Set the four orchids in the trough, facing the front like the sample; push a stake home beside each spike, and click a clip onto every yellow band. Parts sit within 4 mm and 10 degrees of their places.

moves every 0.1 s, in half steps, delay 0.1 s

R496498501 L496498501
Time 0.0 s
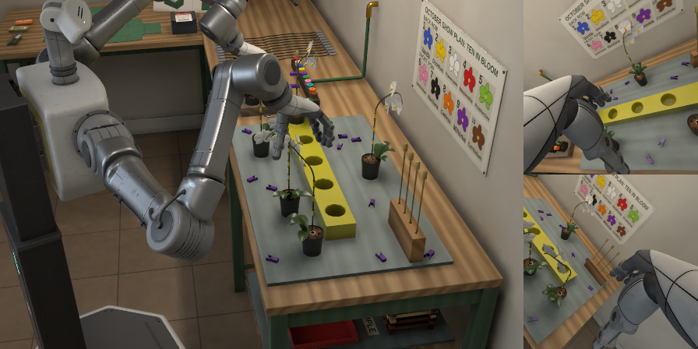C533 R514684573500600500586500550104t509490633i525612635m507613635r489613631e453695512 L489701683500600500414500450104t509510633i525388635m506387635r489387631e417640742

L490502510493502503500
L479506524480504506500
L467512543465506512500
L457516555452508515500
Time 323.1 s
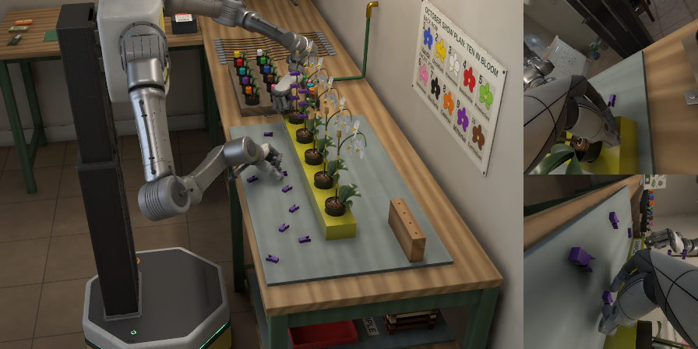C533 R507784700570571508488500599013t516530622i518572624m507547580r489543571e431736598 L513773779514598485578499563000t519454620i520445621m507451567r489453560e461702849

R498506501500500500500 Lt503473487
Lt503473487
Lt503473487
Rt500501500i500499500 Lt503473487
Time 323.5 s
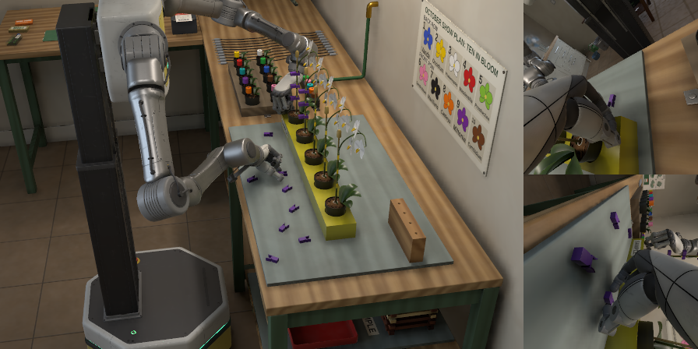C533 R507784700570570509488499599013t516530622i518571624m507547580r489543571e430736599 L513773779514598485578499563000t519454620i520445621m507451567r489453560e461702849

Rt501505500i501495500 Lt503473487
R498504501 Lt503473487
Rt501505500 Lt503473487
Rt501505500i501494500 Lt503473487
Rt501505500 Lt503473487
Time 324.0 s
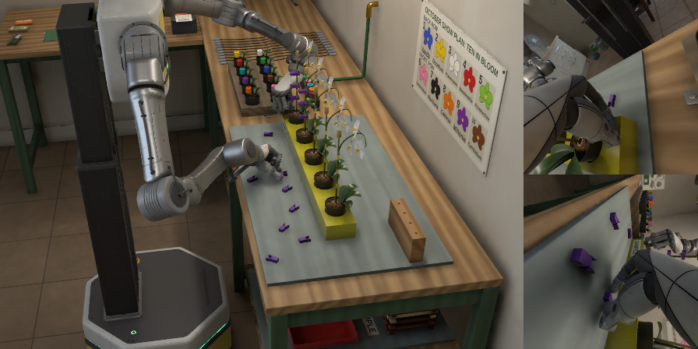C533 R507784700570571509488499599007t517535622i518570624m507547580r489543571e430736599 L513773779514598484578499563000t519454620i520445621m507451567r489453560e461702849

Rt501505500i501494499 Lt503473487
Rt501505500i501493499 Lt503473487
Rt501505500 Lt503473487
Rt501505500i501493499 Lt503473487
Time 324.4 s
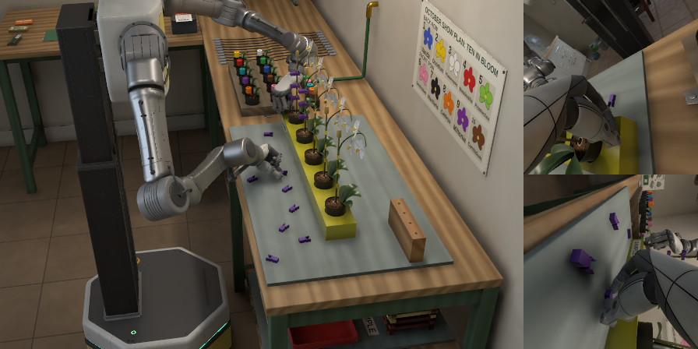C533 R507784700570571509488499599001t518541622i518569625m507547580r489543571e430736599 L513773779514598484578499563000t519454620i520445621m507451568r489453560e461702849

Rt500504499i501493497 Lt503473487
Rt501514494i503482491m500500498r500500498 Lt503473486
Rt503523488i506473484m500500496r500500497 Lt503473487
Rt503527486i506472483r500500497 Lt503473487
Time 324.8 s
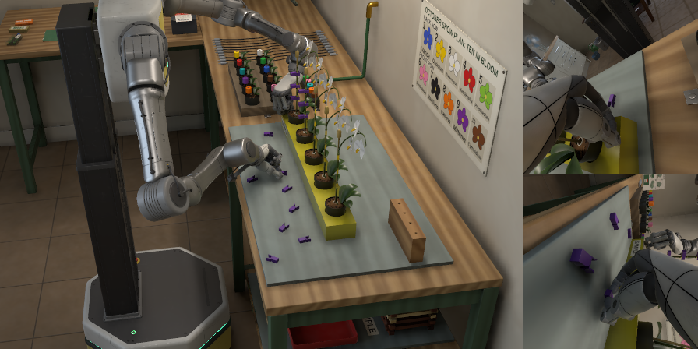C533 R507784700570571509488499599000t518543622i518566624m507547579r489544570e430736598 L513773779514598485578499563000t519454620i520445621m507451568r489453560e461702849

R500504500t503527485m500500497r500500497 Lt503473487
R500492500t503527486i505474485m500500497r500500497 Lt503473487
R499474498t503527486m500500497r500500497 Lt503473487
R504444499t503526486i505476486m500500497r500501497 Lt503473487
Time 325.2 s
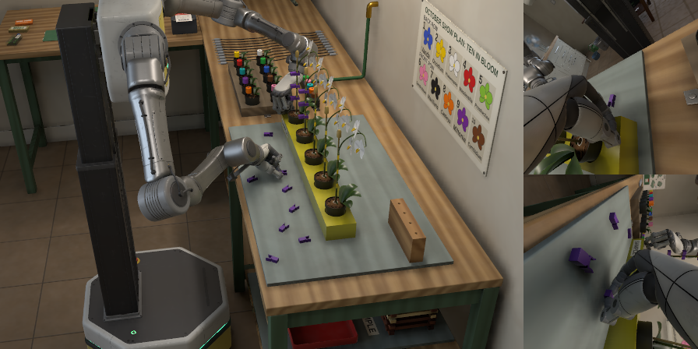C533 R507782699570571509488499599000t518542622i519565623m507547574r489544566e431735598 L513773779514598485578499563000t519454620i520445621m507451567r489453560e461702849

R509422502500498500500t502521490i503481490m500500497r500501497 Lt503473487
R525404502t502516493i502486494m500500497r500501497 Lt503473487
R543394499500498500500t501513494i502489495m500500497r500501497e577442478 Lt503473487
R555400498500496500500t501513494m500501497e585434484 Lt503473486
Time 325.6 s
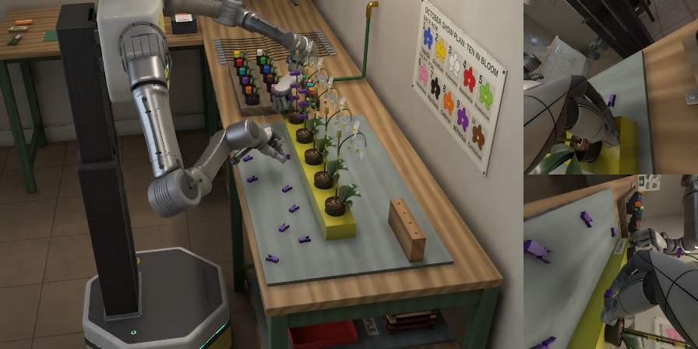C533 R510766699570571510487499599000t518542622i518565623m507547571r489545562e439729594 L513773779514598485578499563000t519454620i520445621m507451567r489453560e461702849

R560420499500496500500t501513494r500501498e577436486 Lt503473487
R554450500500496500500e561452494 Lt503473487
R544478503 Lt503473487
R526494504 Lt503473487
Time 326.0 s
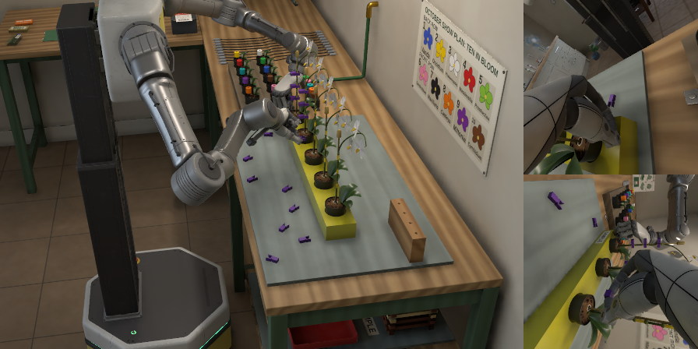C533 R522752699570571511484499599000t518542622i518566623m507548568r489546560e454717591 L513773779514598485578499563000t519454620i520445621m507451567r489453560e461702849

R509498504 Lt503473487
Lt503473487
Lt503473487
Lt503473487
Lt503473487
Lt503473487
R500502500 Lt503473487
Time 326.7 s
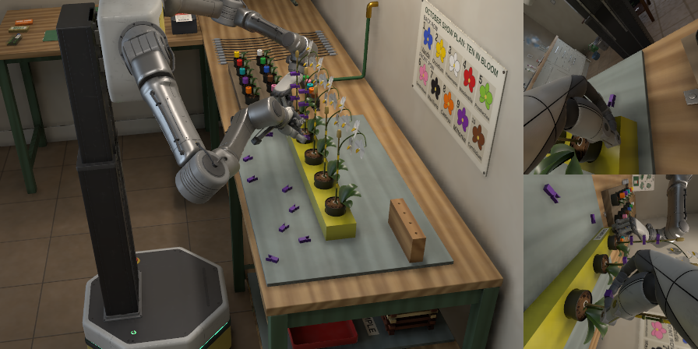C533 R524752699570571512484499599000t518542622i518566623m507548568r489546560e457716592 L513773779514598485578499563000t519454620i520445621m507451567r489453560e461702849

Lt503473487
R499500502 Lt503473487
Lt503473487
Lt503473487
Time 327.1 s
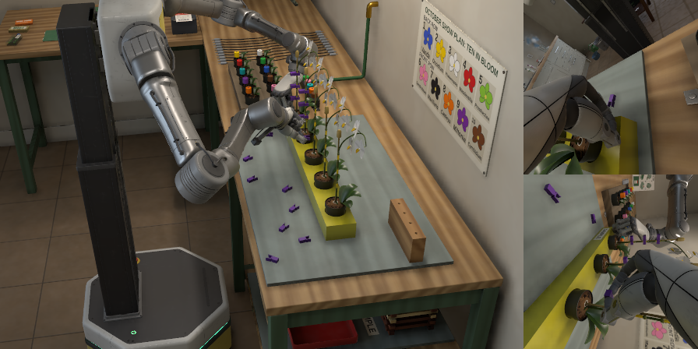C533 R524752699570571512484499599000t518542622i518566623m507548568r489546560e456716592 L513773779514598485578499563000t519454620i520445621m507451567r489453560e461702849

R504498501500496500500 Lt503473487
R512496499500486500500 Lt503473487
R520496497500484500500 Lt503473487
R525496500500488500500t502515494i502487495m500501500r500501500 Lt503473487
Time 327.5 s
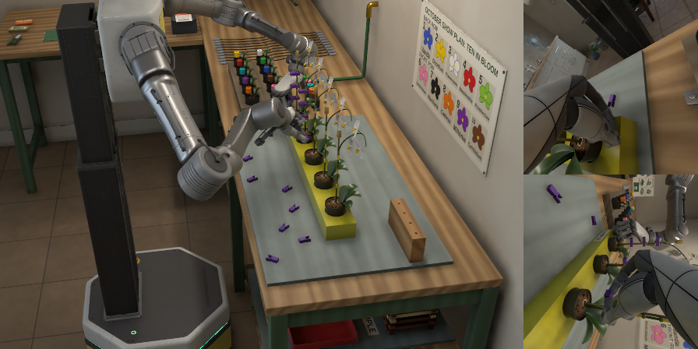C533 R526751699569570516478499598000t518542622i518566623m507548568r489546560e458713591 L513773779514598485578499563000t519454620i520445621m507451567r489453560e461702849

R526498504t502515494 Lt503473487
R522500506t502514494i502489496 Lt503473487
R520502507t502514494i502488495 Lt503473487
R520502505t502513494 Lt503473487
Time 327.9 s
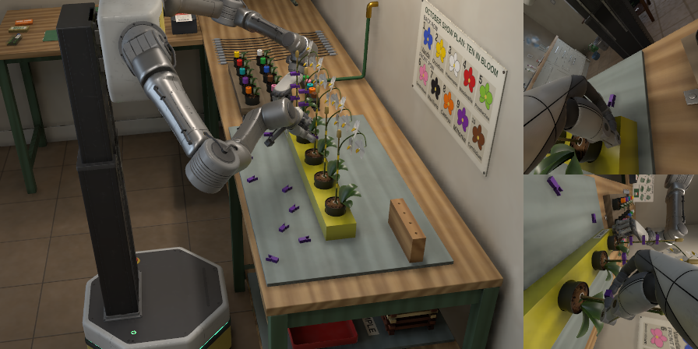C533 R531751700569570518475499597000t518543622i518566624m507549568r489547560e463707590 L513773779514598485578499563000t519454620i520445621m507451567r489453560e461702849

R518504504t502516492i503485493 Lt503473486
Rt502519492i503483492 Lt503473486
R507504502t503521490i504480490 Lt503473486
R496504501t503523489i504478489 Lt503473487
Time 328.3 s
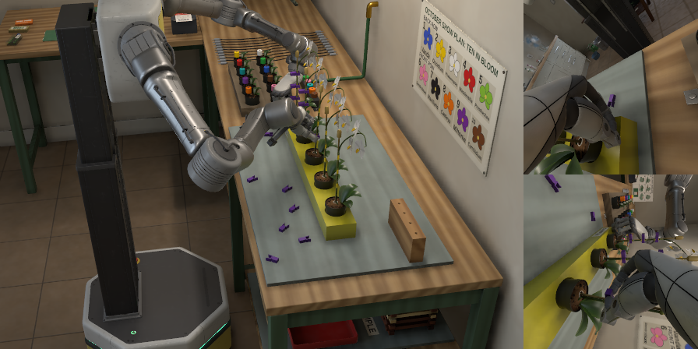C533 R532751700568571518475499597000t519543621i518566623m507549568r489547560e465706591 L513773779514598485578499563000t519454620i520445621m507451567r489453560e461702849

R485502500t504526487i505476487 Lt503473487
R479502497t504527486i505475486 Lt503473487
R479500497t504527485 Lt503473487
Rt503525487i504477488m500500499 Lt503473487
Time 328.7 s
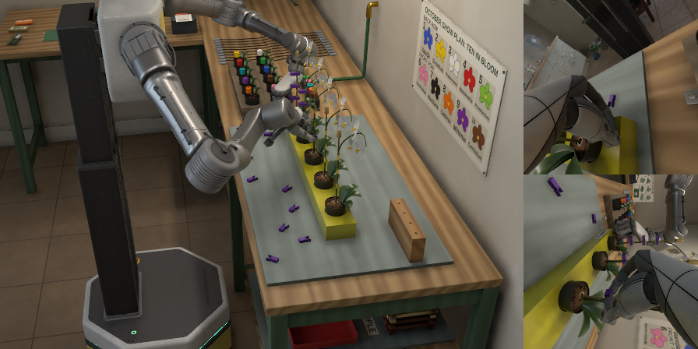C533 R530751699569570518475499597000t518543622i519566623m507549568r489547560e463707590 L513773779514598485578499563000t519454620i520445621m507451567r489453560e461702849

R494500502t504528484i505475486 Lt503473487
Rt504525486i504477488 Lt503473487
Rt504527485i504475486 Lt503473487
Rt502516492i502485493 Lt503473487
Rt500502500i500498500 Lt503473487
Rt500499500i500501500 Lt503473487
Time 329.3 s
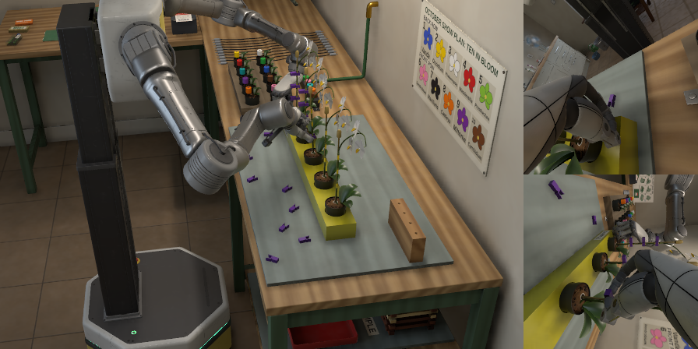C533 R529751699569570518475499597000t518543622i519566623m507549567r489547560e462707590 L513773779514598485578499563000t519454620i520445621m507451567r489453560e461702849

Lt503473487
Rt500499499 Lt503473487
Ri500500499 Lt503473487
Rt499496500i500504500 Lt503473487
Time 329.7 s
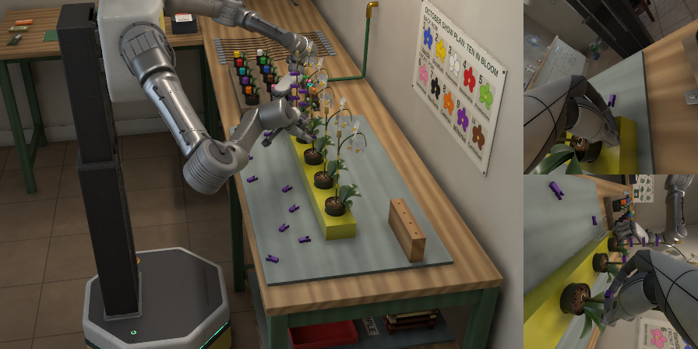C533 R528751699568571518475499597002t518540622i519568624m507549567r489547560e462707590 L513773779514598485578499563000t519454620i520445621m507451567r489453560e461702849

Rt498489500i499508499m500499506r500498505 Lt503473487
Ri499507500m500498508r500497507 Lt503473487
Rt499493500i499502500m500498508r500498508 Lt503473487
R492496500i500498500m500500507r500499506 Lt503473487
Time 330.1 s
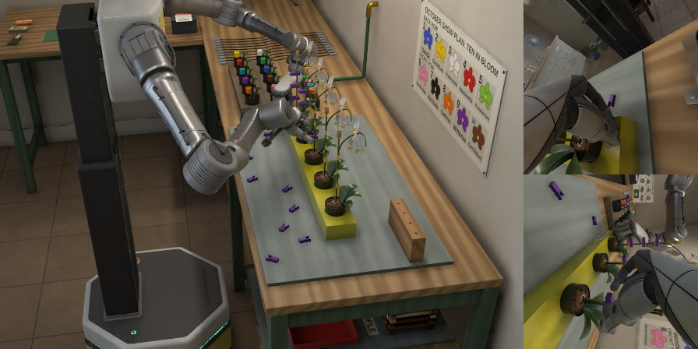C533 R528751699568571518475499597015t516530622i518575623m507547575r489544566e462707590 L513773779514598485578499563000t519454620i520445621m507451567r489453560e461702849

R475490498i500496500r500500504 Lt503473487
R456488499500496500500m500501504 Lt503473487
R441494505502486499500m500500502r500500502 Lt503473487
R428510519504474501500 Lt503473487
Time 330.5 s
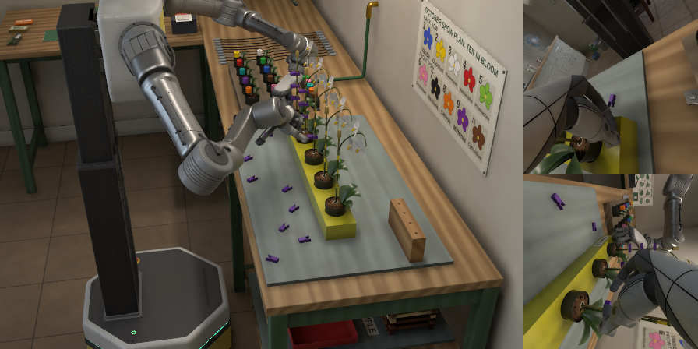C533 R522749699568570520473499596014t516530622i518572623m507547579r489544570e459707588 L513773779514598485578499563000t519454620i520445621m507451567r489453560e461702849

R419530538507460502500 Lt503473487
R416548549505454505500 Lt503473487
R415556554503454503500 Lt503473487
R413562554500460500500 Lt503473487
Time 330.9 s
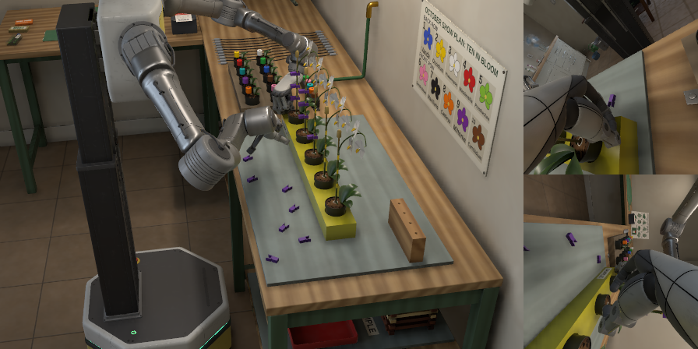C533 R505756707559570540448495585013t516530622i518571623m507547580r489544572e460702587 L513773779514598485578499563000t519454620i520445621m507451567r489453560e461702849

R409564555495472497500 Lt503473487
R412564552493482498500 Lt503473487
R422560548494490500500 Lt503473487
R439554537496494499500 Lt503473486
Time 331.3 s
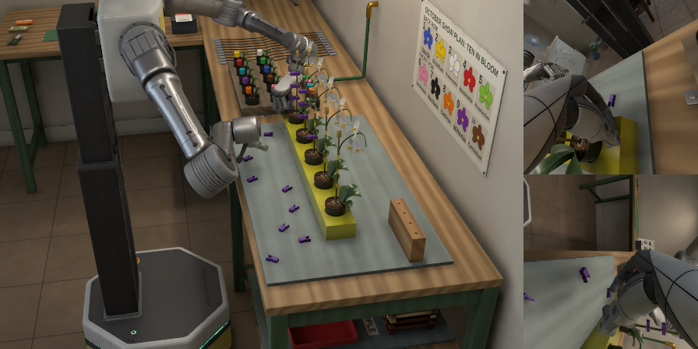C533 R487770718552570548433499574013t516530622i518571623m507547580r489544572e462713593 L513773779514598485578499563000t519454620i520445621m507451567r489453560e461702849

R459546525 Lt503473487
R479532514498498501500 Lt503473487
R491516506 Lt503473487
Lt503473486
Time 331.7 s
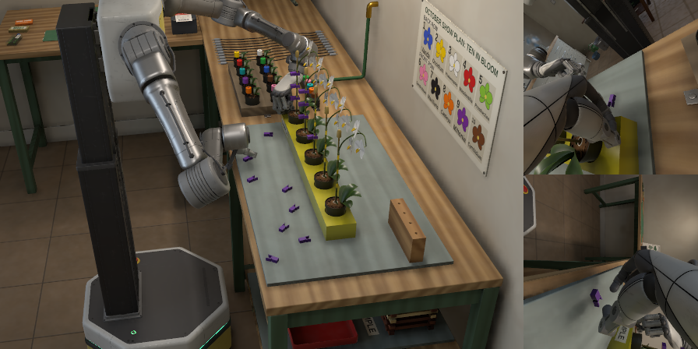C533 R479778723552571548432500573013t516530622i518571623m507547580r489544572e457725598 L513773779514598485578499563000t519454620i520445621m507451567r489453560e461702849

Lt503473487
Lt503473487
R500500500 Lt503473487
Lt503473487
R500508500500498500500 Lt503473487
R500518500500494500500 Lt503473487
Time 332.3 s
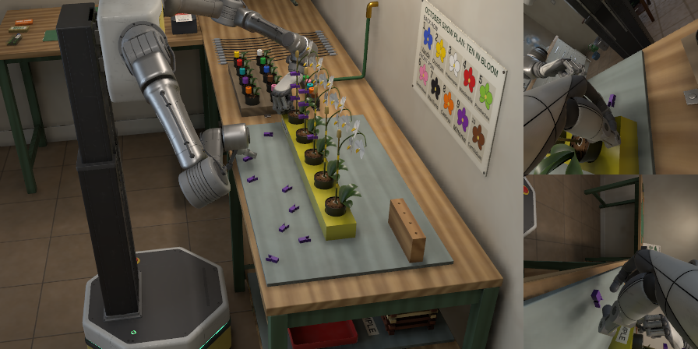C533 R479778723551571548432500573013t516530622i518571623m507547580r489544572e457724598 L513773779514598485578499563000t519454620i520445621m507451567r489453560e461702849

R500526500 Lt503473487
R501528502500496500500 Lt503473487
R499520502 Lt503473487
R501512502 Lt503473487
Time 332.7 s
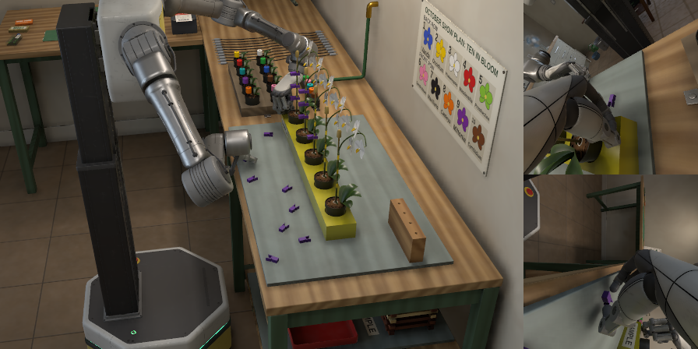C533 R479784723550571550429500571013t516530622i518571623m507547580r489544572e459724599 L513773779514598485578499563000t519454620i520445621m507451567r489453560e461702849

R498506501 Lt503473487
R498506501500500500500 Lt503473486
Lt503473487
Ri500501501 Lt503473487
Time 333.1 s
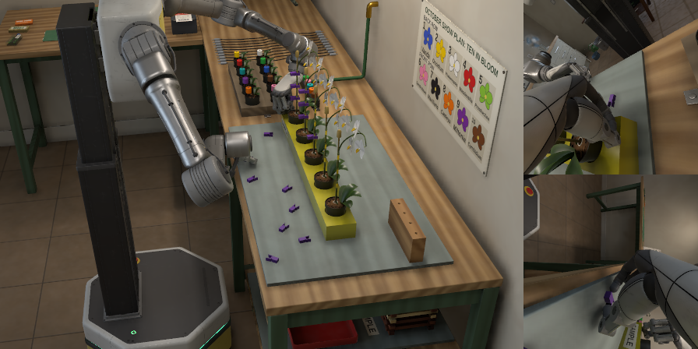C533 R479784723550570551429499570013t516530622i518571623m507547580r489544572e459724599 L513773779514598485578499563000t519454620i520445621m507451567r489453560e461702849

Rt500501500i500500501 Lt503473487
R499504498t500504500i500497501 Lt503473487
Ri501496501 Lt503473487
Rt501504500 Lt503473487
Rt501504500i501495500 Lt503473487
Rt501504501i501494500 Lt503473487
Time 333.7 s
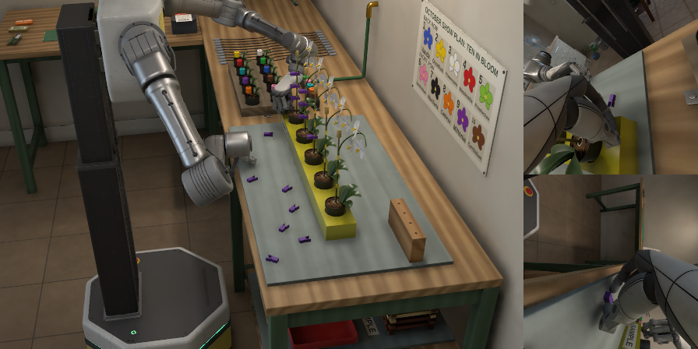C533 R479784723550570551429499570009t517533622i518570624m507547580r489544572e459724599 L513773779514598485578499563000t519454620i520445621m507451567r489453560e461702849

R502506499t501504500 Lt503473487
Rt501504500i501494499 Lt503473487
Rt501505500i501493499 Lt503473487
Rt501505500 Lt503473487
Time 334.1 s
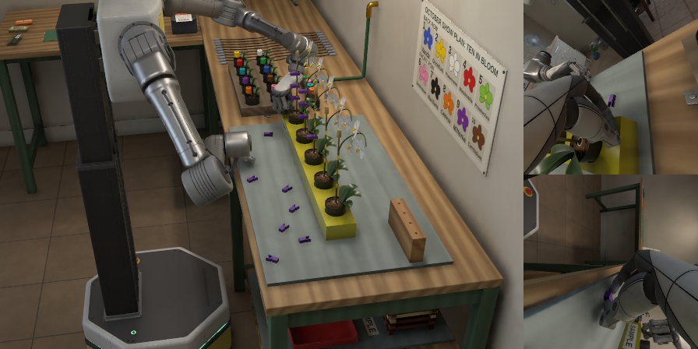C533 R479784723550570551429499570003t518538622i518569625m507547580r489544572e459724599 L513773779514598484578499563000t519454620i520445621m507451567r489453560e461702849

Rt501505500 Lt503473487
Rt500504498i501494497 Lt503473487
Rt501514493i503483491m500500497r500500497 Lt503473487
Rt503523488i506474484 Lt503473487
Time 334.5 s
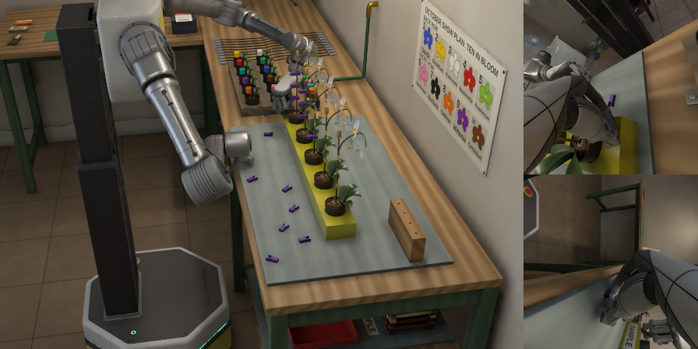C533 R479784723550570551429499570000t518542622i518568624m507547580r489544571e459724599 L513773779514598484578499563000t519454620i520445621m507451567r489453560e461702849

R502504499t503526487i506472483m500500496r500500497 Lt503473487
R499490498t503526487i506474485m500500497r500500497 Lt503473487
R501472498t503526487i505475486m500500497r500500497 Lt503473487
R515448494504510499500t503525487i505477487m500500497r500500497e486492485 Lt503473487
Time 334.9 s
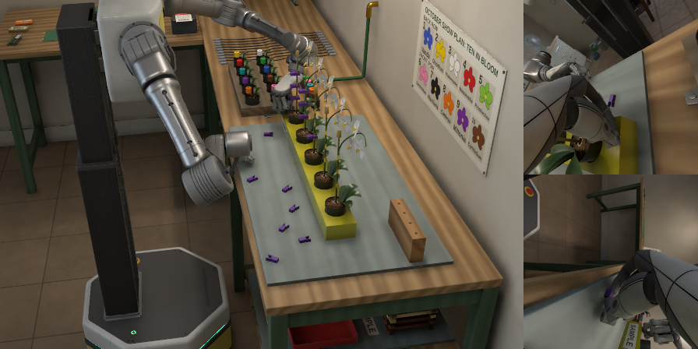C533 R479783723550571550429500570000t518542622i519565622m507547575r489544567e459723599 L513773779514598485578499563000t519454620i520445621m507451567r489453560e461702849

R531432485508520500500t502520491i504482491m500500497r500500497e465494476 Lt503473487
R554422471513530501500t501514494i502487495m500500497r500501497 Lt503473487
R576420457515536500500t501516493i502485493m500500497r500501497 Lt503473486
R586424450512540499500t502519491i502482491m500500497r500501497 Lt503473486
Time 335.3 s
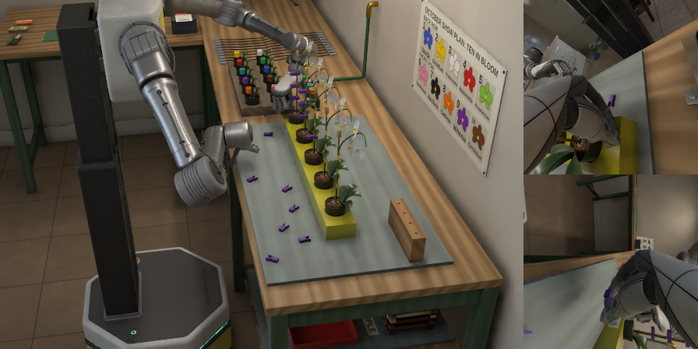C533 R486770719556569547438496579000t518542622i520565623m507547572r489544564e454721594 L513773779514598484578499563000t519454620i520445621m507451567r489453560e461702849

R592426449506542498500t502522489i504479489m500501497 Lt503473487
R592422451498540499500t503524488i505477487r500501498 Lt503473487
R591420453490536501500t503526486i503474485 Lt503473487
R587426460488532501500t503526486i504475485m500501499r500501499 Lt503473487
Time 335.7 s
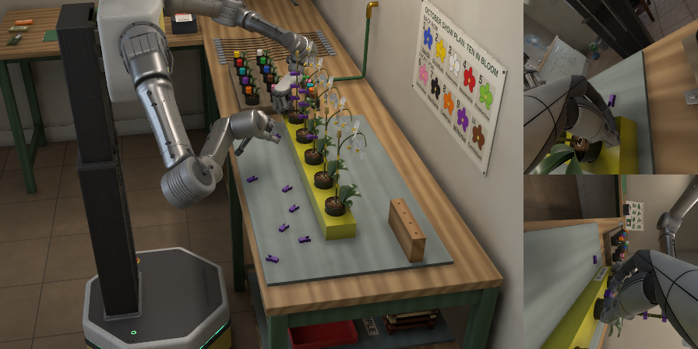C533 R507753706567567530465493594000t518542622i519565623m507548568r489546560e451716589 L513773779514598485578499563000t519454620i520445621m507451567r489453560e461702849

R579434469488528503500t503526485 Lt503473487
R563454479490520503500t503527485 Lt503473487
R547472490494514502500t503525487i505477487 Lt503473487
R526488497t503520491i504482491m500500499r500501499 Lt503473487
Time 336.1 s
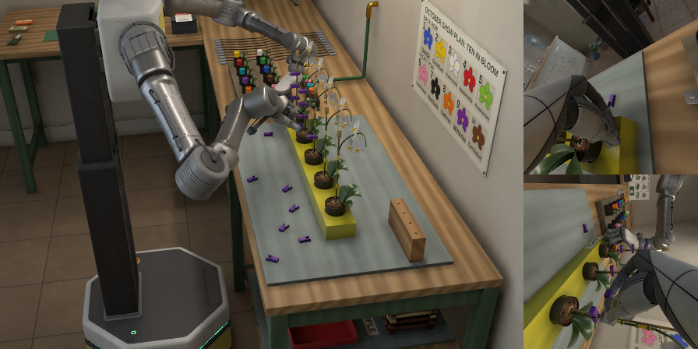C533 R521742700569571515481499598000t518542622i519565623m507549568r489546560e458711590 L513773779514598485578499563000t519454620i520445621m507451567r489453560e461702849

Rt502515493i503487494m500501498 Lt503473487
R501498502499500498500t501512495i499489495m500500499 Lt503473487
Ri494489495 Lt503473487
Rm500500501r500500501 Lt503473487
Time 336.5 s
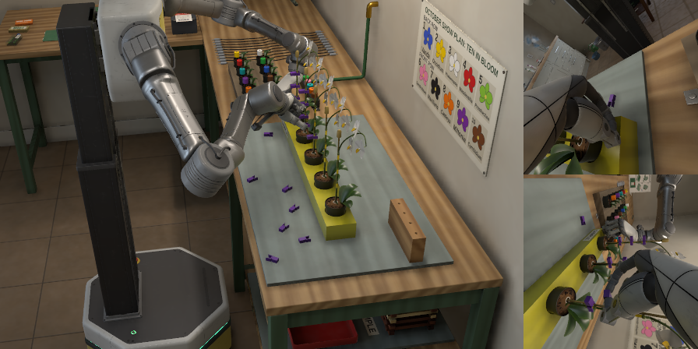C533 R524740699570571512484500599000t518542622i522565623m507549566r489547559e460710590 L513773779514598485578499563000t519454620i520445621m507451567r489453560e461702849

R504500499509500502500 Lt503473487
R510500497522500505500 Lt503473487
R513500494526500505500 Lt503473487
R515500496526500504500t503514494i501487494 Lt503473487
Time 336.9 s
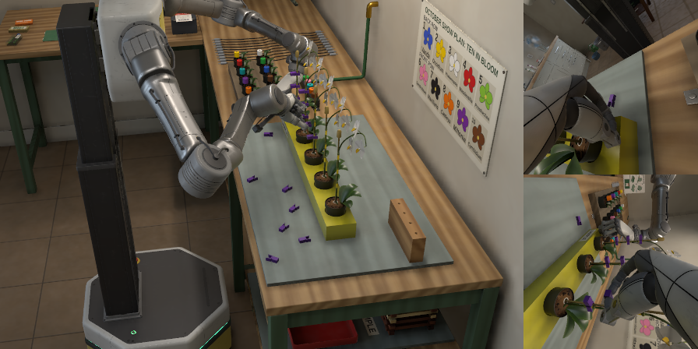C533 R525740699569571517484492598000t518542622i519565624m507549567r489547560e458710589 L513773779514598485578499563000t519454620i520445621m507451567r489453560e461702849

R520500499517500502500t503513494i501489495 Lt503473487
R524500504 Lt503473487
R525500508 Lt503473487
R521502509 Lt503473487
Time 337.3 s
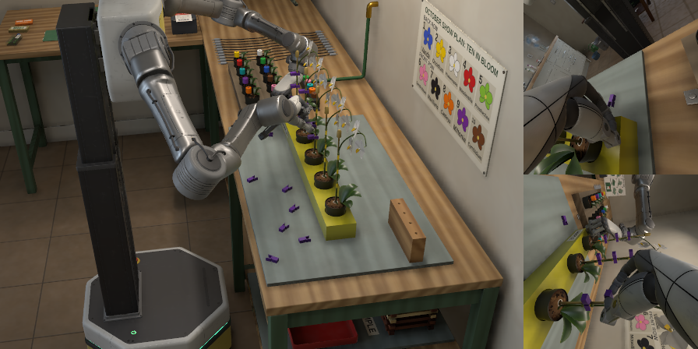C533 R529740699567569526484480597000t518542622i518566624m507549567r489547560e456710588 L513773779514598485578499563000t519454620i520445621m507451567r489453560e461702849

R520502507 Lt503473487
R522504505t503515494i503485494 Lt503473487
R518504504t503517492i503483492m500499501 Lt503473486
Rt503520491i503480490 Lt503473486
